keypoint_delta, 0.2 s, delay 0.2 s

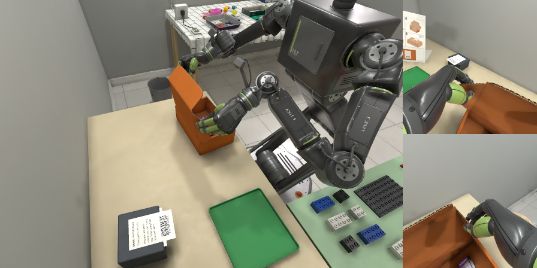R -71 447 702, -32 64 -69, -91 -1 42, 1, tips 18 41 124, 22 60 127, 4 54 125, -12 48 121, -28 51 109. L 4 450 468, -72 65 24, 35 4 94, 0, tips 13 -42 123, 23 -55 125, 7 -55 127, -10 -41 61, -21 -39 55. Base. Camera 1415, 0 73 69, 100 -1 0

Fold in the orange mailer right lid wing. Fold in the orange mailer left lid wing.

R538514476474496508484496507t497510497i499489496m500499499r500500500l501500500 L518515564476490445488489442t504493498i499507497m499511495r500500497l500500498 B500500500
